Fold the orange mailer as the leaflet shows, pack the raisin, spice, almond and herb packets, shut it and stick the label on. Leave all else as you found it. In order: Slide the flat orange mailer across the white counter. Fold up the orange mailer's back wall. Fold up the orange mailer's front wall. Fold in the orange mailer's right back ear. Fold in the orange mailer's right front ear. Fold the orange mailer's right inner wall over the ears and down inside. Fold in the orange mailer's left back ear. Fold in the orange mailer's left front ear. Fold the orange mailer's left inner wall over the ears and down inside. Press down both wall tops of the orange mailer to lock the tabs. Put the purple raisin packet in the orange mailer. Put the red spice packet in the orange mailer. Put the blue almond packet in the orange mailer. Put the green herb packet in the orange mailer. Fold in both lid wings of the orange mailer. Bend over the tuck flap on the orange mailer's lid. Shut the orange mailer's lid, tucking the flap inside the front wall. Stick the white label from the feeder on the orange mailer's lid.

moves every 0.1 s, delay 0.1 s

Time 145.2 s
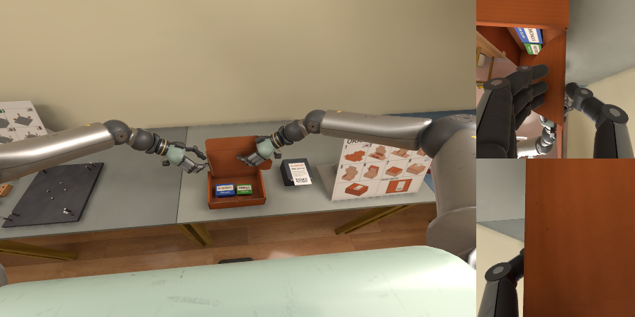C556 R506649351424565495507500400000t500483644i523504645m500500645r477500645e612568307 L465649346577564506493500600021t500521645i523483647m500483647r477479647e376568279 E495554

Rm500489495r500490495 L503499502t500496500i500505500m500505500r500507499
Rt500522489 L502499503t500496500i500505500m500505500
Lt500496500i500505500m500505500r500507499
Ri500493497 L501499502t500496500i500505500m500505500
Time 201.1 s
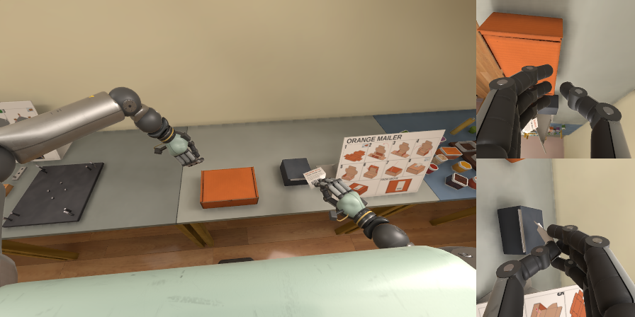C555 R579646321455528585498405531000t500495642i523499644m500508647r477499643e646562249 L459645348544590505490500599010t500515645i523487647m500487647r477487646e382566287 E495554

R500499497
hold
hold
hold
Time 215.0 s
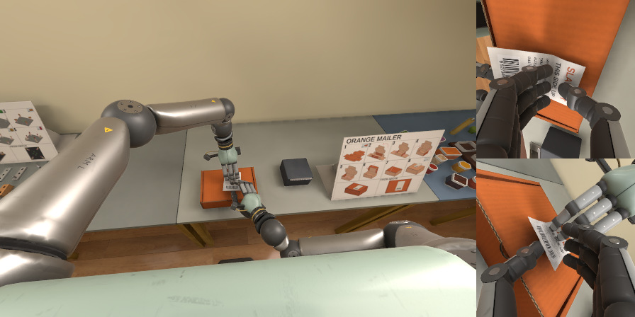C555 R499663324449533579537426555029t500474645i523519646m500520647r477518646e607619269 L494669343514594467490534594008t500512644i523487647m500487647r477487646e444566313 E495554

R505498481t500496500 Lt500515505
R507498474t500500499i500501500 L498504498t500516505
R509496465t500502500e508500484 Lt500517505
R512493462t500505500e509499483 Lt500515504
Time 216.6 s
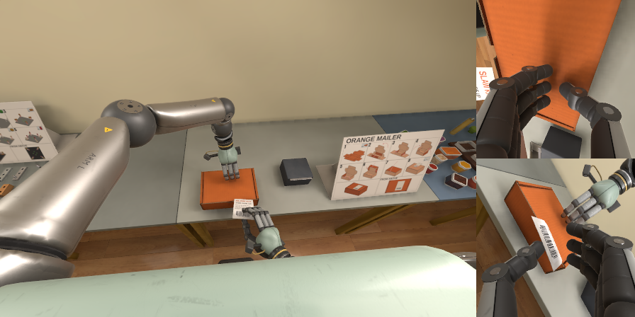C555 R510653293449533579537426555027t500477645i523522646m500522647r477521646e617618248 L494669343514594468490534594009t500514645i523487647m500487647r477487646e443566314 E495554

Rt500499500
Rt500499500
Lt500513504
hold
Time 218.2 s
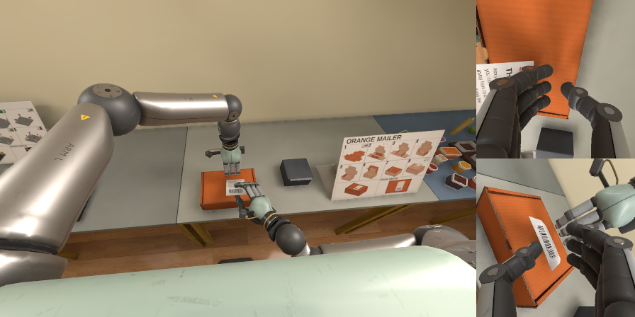C555 R503650316441534574529424558030t500474645i523522646m500522647r477521646e618612265 L494662344501599490490510599011t500516645i523487647m500487647r477487646e438558314 E495554

R495512514 L499499497
R497513505 L498501497501500500500
R499513500 L498505497502500500500
R499514497 L499508497503500500500
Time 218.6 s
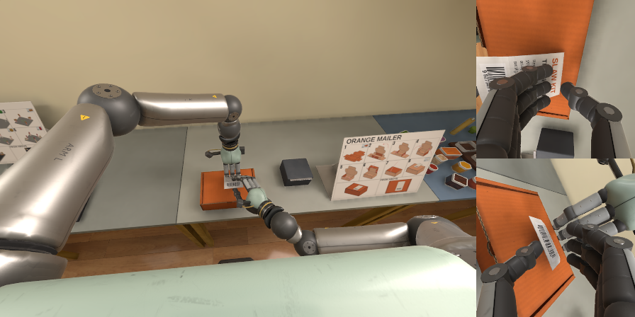C555 R501656324440534573528424559029t500475645i523522646m500522647r477521646e616612269 L494662344501600490490510599011t500515645i523487647m500487647r477487646e438558313 E495554

R499514495 L499508497504500501500
R499512494 L499507497504500501500
R500510495 L500505497503500500500
R500505497t500500499
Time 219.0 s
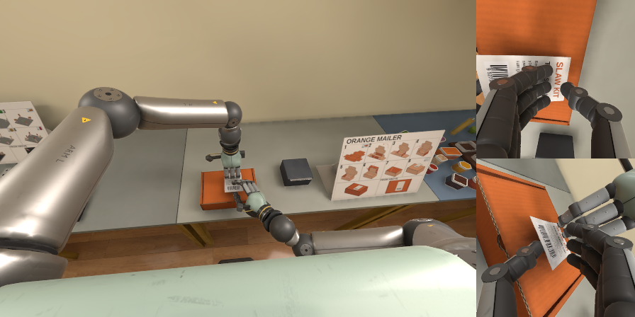C555 R501663322440534572528424559029t500475645i523522646m500522647r477521646e614614268 L494666343500600496490504599011t500515645i523487647m500487647r477487646e437560313 E495554

hold
L499500499
hold
Rt500499500
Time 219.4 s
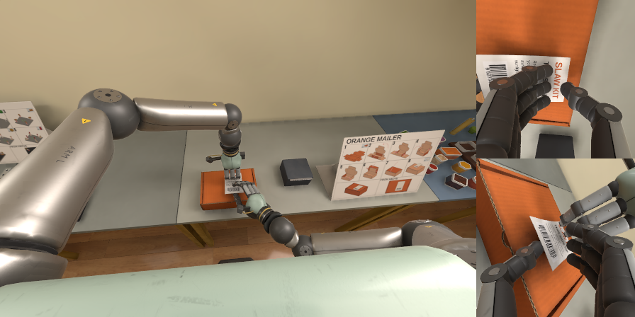C555 R501663322440534572528424559029t500475645i523522646m500522647r477521646e614614267 L494667343500600496490504599011t500515645i523487647m500487647r477487646e437560313 E495554

hold
R498500499 L499500497
L499503495502500500500
R498500499 L499505494
R498500499 L499505494502500500500
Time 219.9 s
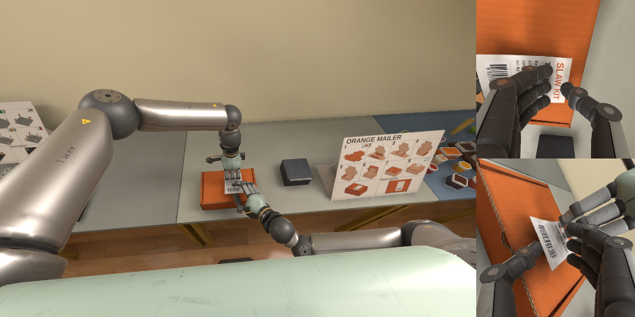C555 R501664322440534572528424559029t500475645i523522646m500522647r477521646e614614268 L494667342500600497490503599011t500515645i523487647m500487647r477487646e436561313 E495554

L500505496502500500500
L499506497
L499505498
Rt500500501 L499504498
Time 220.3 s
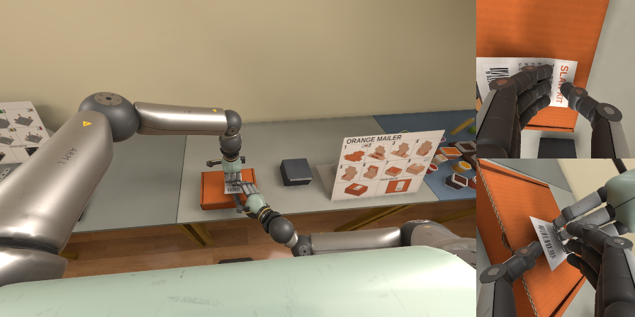C555 R500664322440534572528424559029t500475645i523522646m500522647r477521646e614614268 L495670341500600500490500599010t500515645i523487647m500487647r477487646e436562313 E495554

L499504498
hold
Lt500501501
hold
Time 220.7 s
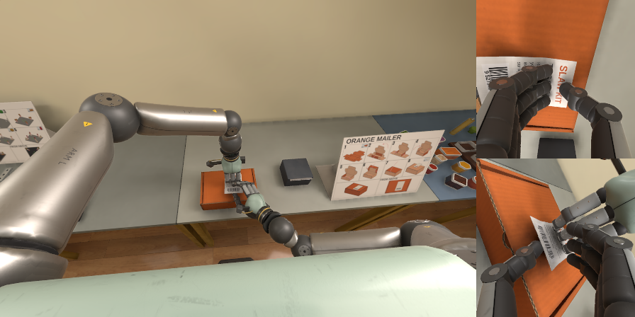C555 R500664322440534572528424559029t500475645i523522646m500522647r477521646e614615268 L495670342500600500490500599009t500514644i523487647m500487647r477487646e436562313 E495554

Lt500501502
hold
Lt500502502
Rt500500499
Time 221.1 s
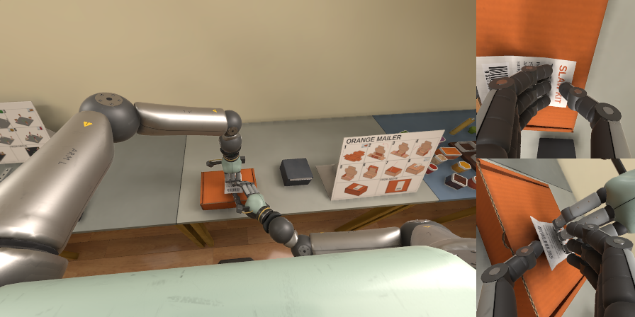C555 R500664322440534572528424559029t500475645i523522646m500522647r477521646e614615268 L495670342500600500489500599009t500513644i523487647m500487647r477487646e436562313 E495554

R500499497 L499505497t500503502
R501500496
R501500495e501499502 Lt500504502
R501500493 Lt500505502
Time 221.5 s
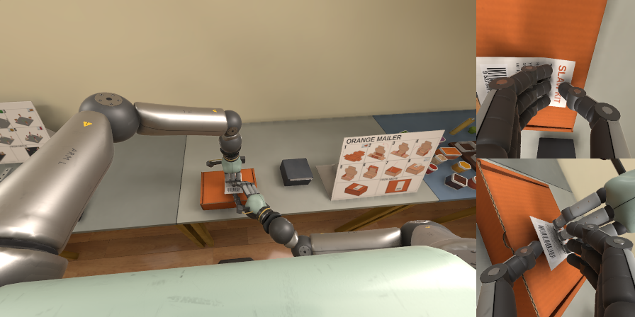C555 R501664322440534573528424559030t500474645i523522646m500522647r477521646e614615268 L495670342500600501489499599008t500513644i523487647m500487647r477487646e436562313 E495554

R501500492
R500499491 Lt500506502
R500499492t500501500
R500500495t500501500 Lt500507503
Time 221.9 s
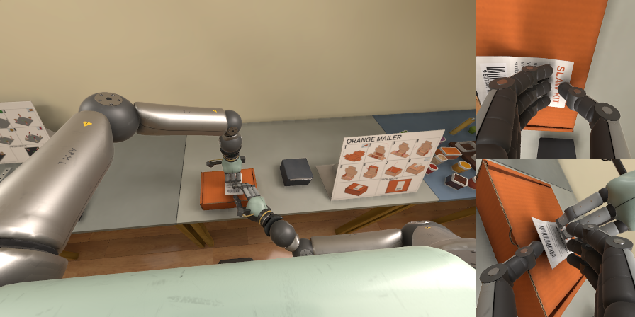C555 R501664320440534572528424559029t500475645i523522646m500522647r477521646e614614267 L495670342500600500490500599008t500513644i523487647m500487647r477487646e436562313 E495554

hold
hold
Lt500507503
R499499500
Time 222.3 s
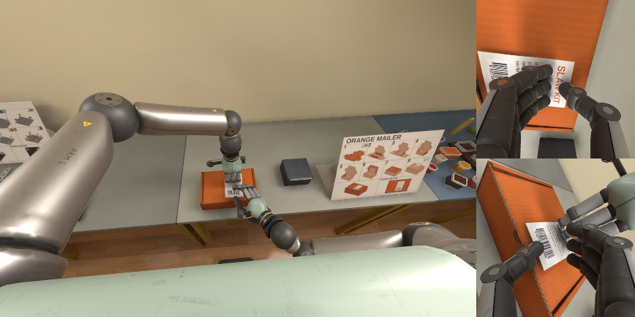C555 R501664319440534572528424559028t500476645i523522646m500522647r477521646e614615267 L495670342500600500490500599009t500513644i523487647m500487647r477487646e436562314 E495554

Lt500508503
R499499501
hold
R499499500 Lt500509503
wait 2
R503496493 Lt500509503
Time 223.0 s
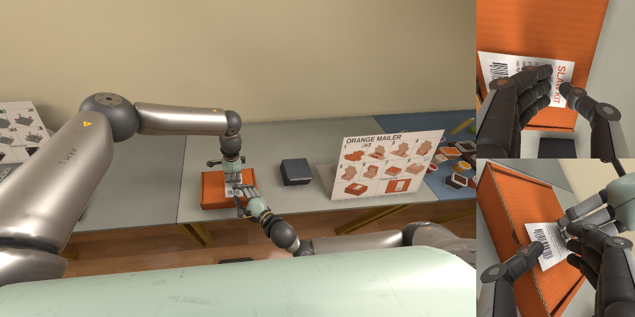C555 R501664319440534572528424559028t500476645i523522646m500522647r477521646e614615267 L495670342500600500490500599009t500514644i523487647m500487647r477487646e436562314 E495554

R507491485 L498504498500500500500t500509503
R514487477 L498499497501500500500t500510503
R520483470 L498493495503500501500
R527481464e525480483 L499492490504500501500
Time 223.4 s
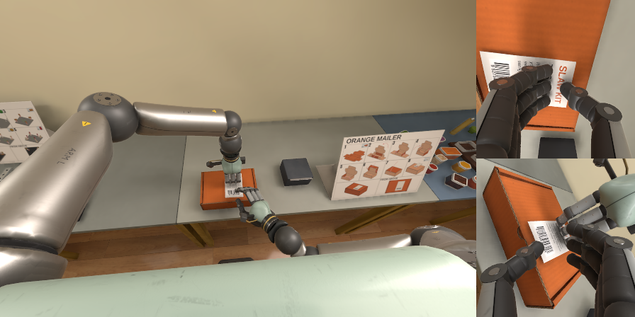C555 R505660313440535572528424559028t500476645i523522646m500522647r477521646e618612263 L495669341500600501490499599012t500517645i523487647m500487647r477487646e435562313 E495554

R532480462 L501495483505500500500t500497499
R534482466 L501501483505500500500t500493498
R531485473 L500505487504500500500
R524490482 L499507493
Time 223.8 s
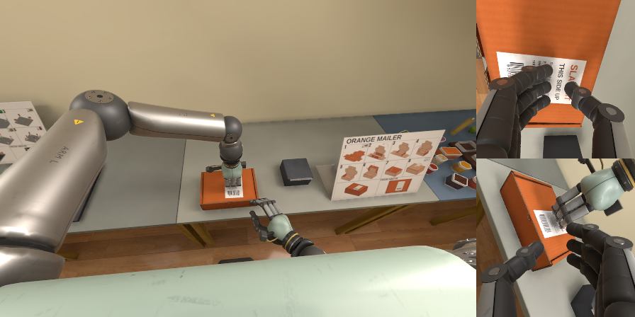C555 R519652298440535572528424559028t500476645i523522646m500522647r477521646e630602255 L495668336499600508490491599015t500519646i523487647m500487647r477487646e433561313 E495554

R515494490 L499507498
R507497495
L499502499
R499500500 L499497493
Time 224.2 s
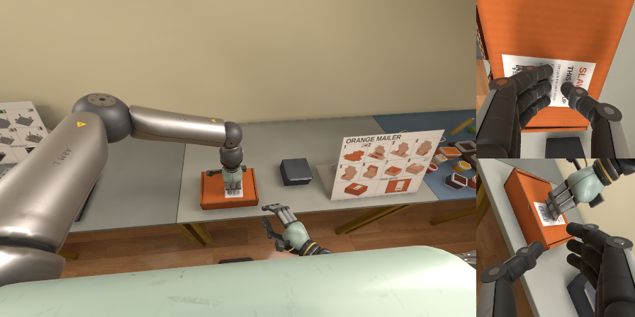C555 R527649294440535573528424559028t500476645i523522646m500522647r477521646e635594252 L495670334499599510490490599011t500516645i523488646m500487646r477487646e432562313 E495554

L500491486
L501491479502500500500
L501496475
L501502479
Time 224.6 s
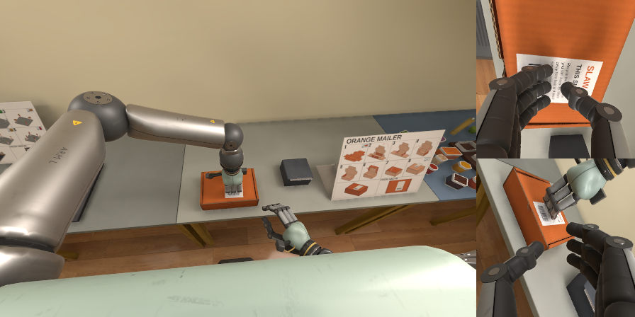C555 R527649293440534573528424559028t500476645i523522646m500522647r477521646e636594251 L496667329499599511490489599011t500516645i523487647m500487646r477487646e431561313 E495554

L500506489e504503500
L500507495
L499506499
L499503499
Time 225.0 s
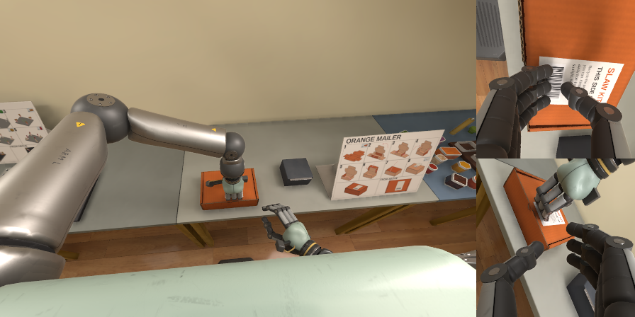C555 R527649294440534573528424559028t500476645i523522646m500522647r477521646e635594251 L496669324499599512490488599011t500516645i523487647m500487646r477487646e432563313 E495554

L499502501501500500500
L498501510
L497501520
L496501525i500499500
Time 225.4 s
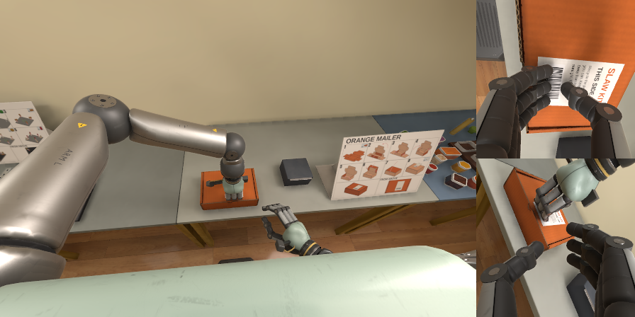C555 R527649294440534573528424559028t500476645i523522646m500522647r477521646e635594252 L496670325499599512490488599011t500516645i523487646m500487646r477487646e432563313 E495554

L496501526
L496501526
L496501526m500500501
L496501526r500500501
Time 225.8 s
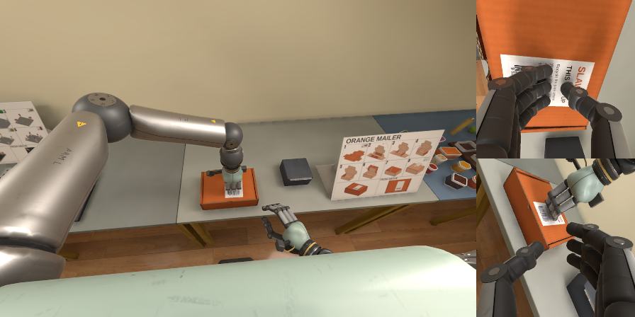C555 R527649294440534573528424559028t500476645i523522646m500522647r477521646e635594251 L495670336499599512490488599011t500516645i523487646m500487646r477487646e433562313 E495554

L496502524i500500501
L497502515
L497501506
L498494503
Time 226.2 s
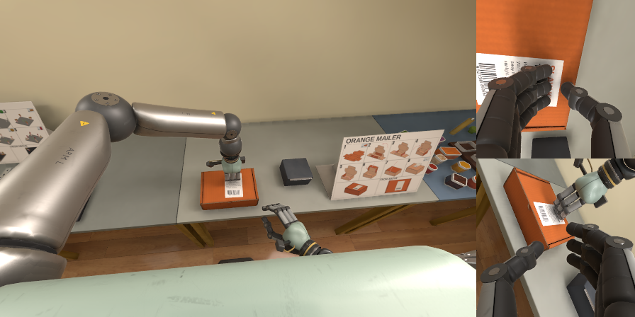C555 R527649294440534573528424559028t500476645i523522646m500522647r477521646e635594252 L494669345499599511490488599011t500516645i523487647m500487647r477487647e434562314 E495554

L495483501
L482466494e480475500
L467454485
L454455477
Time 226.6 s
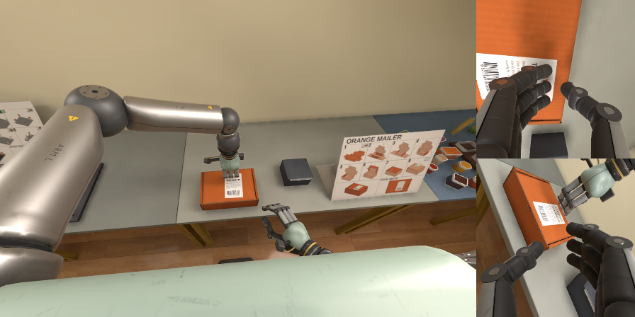C556 R527649293440534573528425559028t500476645i523522646m500522647r477521646e635594251 L491662344499599512490488599011t500516645i523487647m500487647r477487647e430556312 E495554

L447463472m500500499r500500499
L450473472
L458481475
L475490484
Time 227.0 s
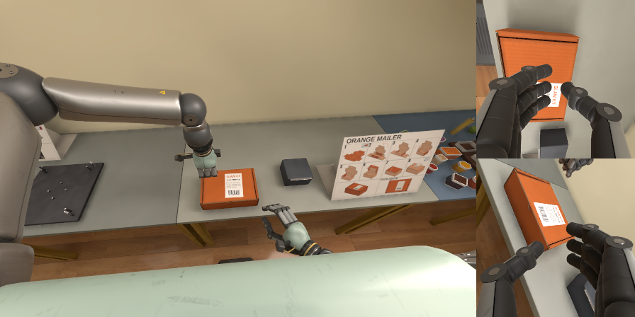C555 R527649294440534573528424559028t500476645i523522646m500522647r477521646e636594251 L471645334499599513490487599011t500516645i523487647m500487646r477487646e407545306 E495554

L491497493
hold
hold
hold
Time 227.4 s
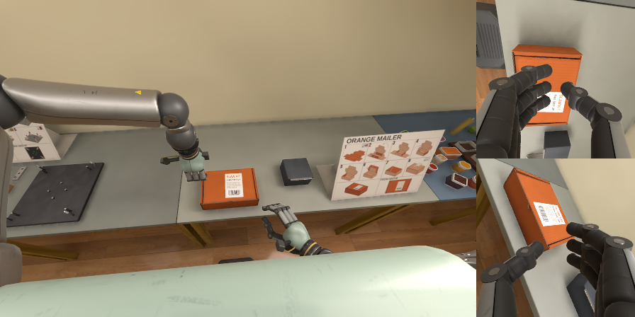C555 R527649294440534573528424559028t500476645i523522646m500522647r477521646e636594251 L464643330499599512490488599011t500516645i523487647m500487646r477487646e400543302 E495554

hold
R498499497
R499500497
L500499499
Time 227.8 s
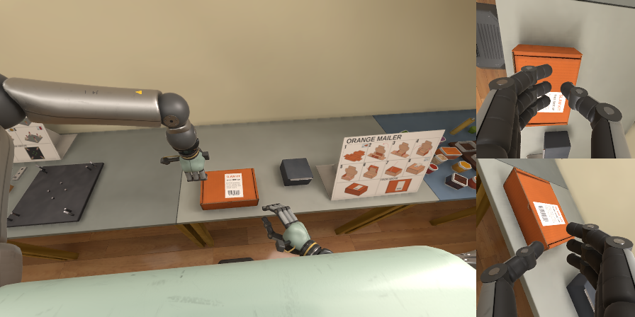C555 R527649293440534573528424559028t500476645i523522646m500522647r477521646e636594251 L464643330499599512490488599011t500516645i523487647m500487646r477487646e400543302 E495554

hold
hold
hold
R499499498t500496500i500504500m500504500r500505500 L489498492t500503499i500497499m500496500r500496500
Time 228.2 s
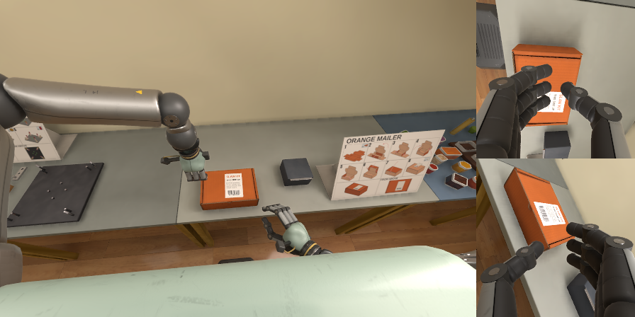C555 R527649293440534573528424559028t500476645i523522646m500522647r477521646e636594251 L464643330499599512490488599011t500516645i523487647m500487646r477487646e400543302 E495554

Rt500493500i500508500m500508500r500508500 L478495485t500506499i500493499m500493500r500493500e479494487
Rt500490500i500510500m500511500r500511500 L470494477t500510500i500490500m500490501r500490501e472493481
Rt500490500i500510500m500510500r500510500 L466493472t500511500i500489500m500489500r500489500
L467494472t500512500i500489500m500489500r500489500
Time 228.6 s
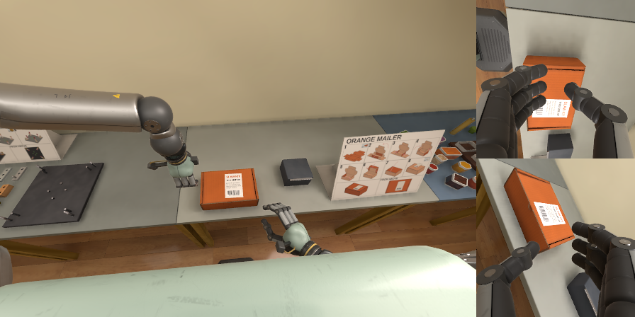C555 R527649293440534573528424559044t500469645i523530647m500530647r477530647e636594251 L455641323499599512490488599025t500522645i523479647m500479647r477479647e392541297 E495554

L471495474i500492500m500492500r500492500
L479497480
L487498487
L494499494
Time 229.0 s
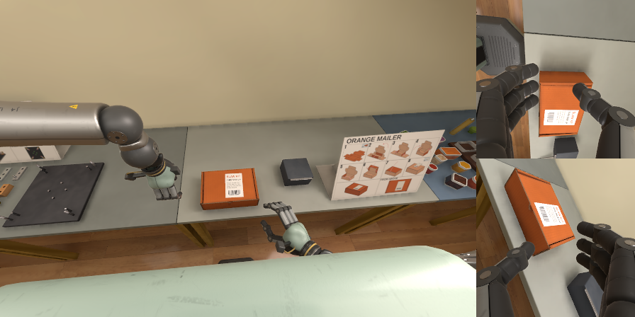C555 R527649293440534573528424559054t500464645i523535647m500535647r477535646e636594251 L444639313499599512490488599044t500532645i523470647m500470647r477470647e380541286 E495554

hold
hold
hold
hold
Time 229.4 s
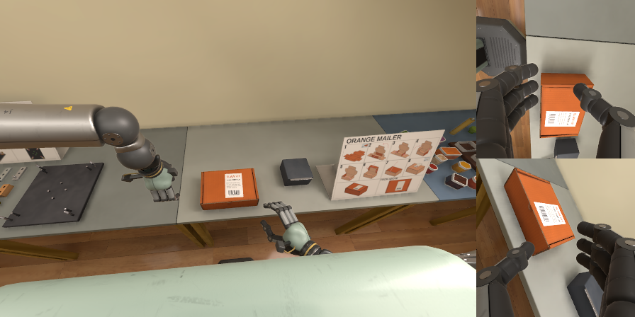C555 R527649293440534573528424559054t500463645i523535646m500535647r477535646e636594251 L443639313499599512490488599045t500532645i523470647m500470647r477470647e379541284 E495554

R500499499
L501500499
hold
hold
hold
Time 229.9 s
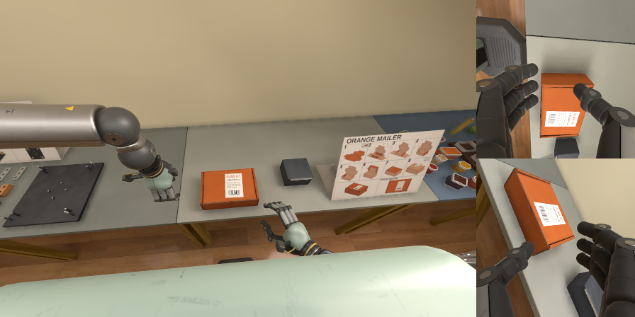C555 R527649293440534573528424559054t500463645i523535646m500535647r477535646e636594251 L443639313499599512490488599045t500532645i523470647m500470647r477470647e379541285 E495554

R500500499
hold
hold
hold
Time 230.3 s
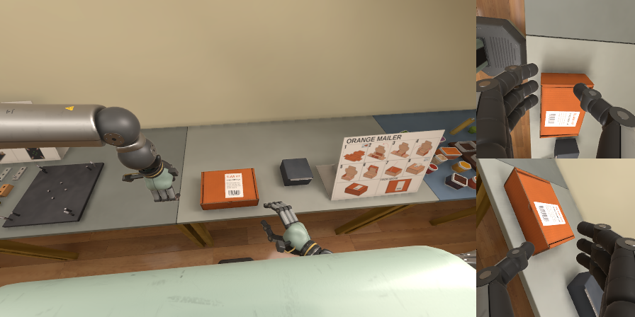C555 R527649293440534573528424559054t500463645i523535646m500535647r477535646e636594251 L443639313499599512490488599045t500532645i523470647m500470647r477470647e379541285 E495554

hold
hold
hold
hold
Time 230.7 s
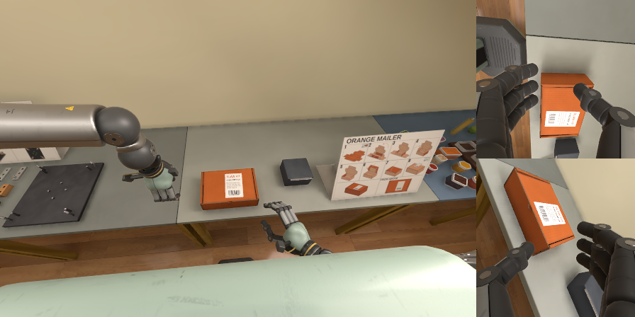C555 R527649293440534573528424559054t500463645i523535646m500535647r477535646e636594251 L443639313499599512490488599045t500532645i523470647m500470647r477470647e379541285 E495554

done
